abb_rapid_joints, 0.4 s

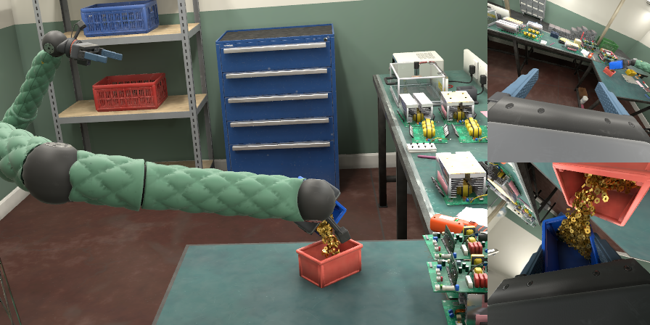R joints 69 91 -85 64 -19 66 33, 646 -926 154, 64 59 -49, -69 16 -70, 82. L joints 47 37 -23 132 -115 65 19, 684 80 417, 57 -78 -27, -79 -61 11, 110. Torso joints 593. Camera -327 -1942 761, 57 76 -32, 78 -62 -8
T_ROB_R: MoveAbsJ [69.2,91.4,-84.5,64.3,-19.2,66.4,32.8], vmax, fine, tool0;
T_ROB_R: g_MoveTo 81.9;
T_ROB_L: MoveAbsJ [47.1,37.1,-23.4,131.6,-114.8,64.7,19.3], vmax, fine, tool0;
T_ROB_L: g_MoveTo 110.0;
Set_torso [593.3];

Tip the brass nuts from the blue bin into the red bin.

T_ROB_R: MoveAbsJ [67.3,88.9,-85.3,58.0,-9.6,73.3,32.2], vmax, fine, tool0;
T_ROB_R: g_MoveTo 71.9;
